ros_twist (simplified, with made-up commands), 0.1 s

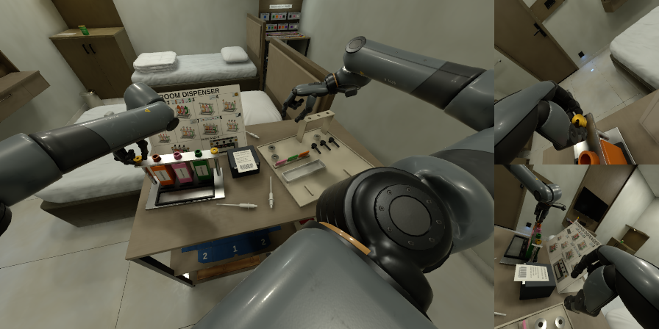R 432 -501 242, 16 30 -94, 82 48 30, 19, tips 17 22 124, 26 72 125, 6 44 75, -13 40 67. L 654 3 161, 0 1 -100, -32 -95 -1, 20, tips 17 -29 123, 25 -65 124, 6 -65 124, -13 -40 64. Base. Head -38 48. Camera 112 -49 565, 53 -41 -74, -61 -79 0

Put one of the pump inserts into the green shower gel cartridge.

right_twist: {linear: {x: 0.000, y: 0.000, z: 0.000}, angular: {x: 0.00, y: 0.00, z: 0.00}}
right_gripper: {position: 0.019}
right_thumb: {thumb_x: 0.000, thumb_y: 0.000, thumb_z: 0.000}
right_index: {index_x: 0.000, index_y: 0.000, index_z: 0.000}
right_middle: {middle_x: 0.000, middle_y: 0.000, middle_z: 0.000}
right_ring: {ring_x: 0.000, ring_y: 0.000, ring_z: 0.000}
left_twist: {linear: {x: 0.000, y: 0.003, z: 0.001}, angular: {x: -0.01, y: 0.03, z: -1.86}}
left_gripper: {position: 0.005}
left_thumb: {thumb_x: 0.000, thumb_y: 0.000, thumb_z: 0.000}
left_index: {index_x: 0.000, index_y: 0.000, index_z: 0.000}
left_middle: {middle_x: 0.000, middle_y: 0.000, middle_z: 0.000}
left_ring: {ring_x: 0.000, ring_y: 0.000, ring_z: -0.010}
cmd_vel: {linear: {x: 0.000, y: 0.000}, angular: {z: 0.00}}
head: {pan: 0.00, tilt: 0.00}
